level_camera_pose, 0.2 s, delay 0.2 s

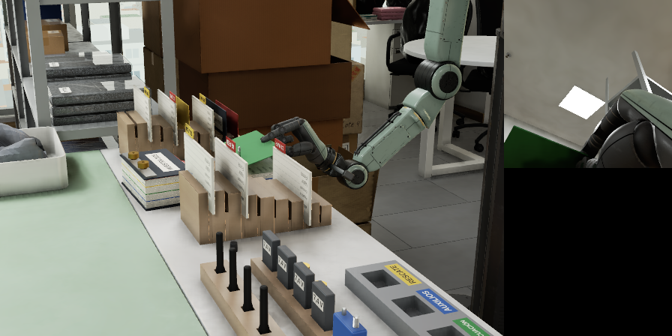R 35 491 1726, -94 5 -34, -13 -97 21, 0, tips 19 49 148, 22 62 150, 8 54 75, -13 51 68. Base. Camera 583, 0 31 95, 100 1 0
R509623682406505466487403521000t500500500i500500500m500500500r500500500 B500500500

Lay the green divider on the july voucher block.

R509624682406505466487403521000t500499500i500500499r500499500
